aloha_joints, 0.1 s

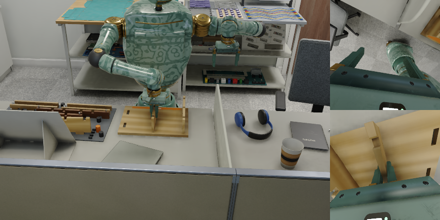R joints 94 21 -97 89 -126 96 51, 520 -68 61, -1 1 -100, -18 -98 0, 12. L joints 77 81 -45 140 153 -134 109, 333 327 234, 0 0 -100, 0 -100 0, 110. Torso joints 240. Base. Camera 2011 -215 1007, -84 11 -52, 13 99 1
[1.342, 1.420, -0.780, 2.438, 2.672, -2.341, 1.895, 1.00, 1.641, 0.359, -1.686, 1.550, -2.201, 1.679, 0.882, 0.11, 0.240, 0.000, 0.000, 0.000]

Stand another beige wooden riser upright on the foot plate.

[1.343, 1.420, -0.780, 2.438, 2.673, -2.342, 1.895, 1.00, 1.637, 0.361, -1.687, 1.551, -2.204, 1.676, 0.884, 0.23, 0.239, 0.000, 0.000, 0.000]
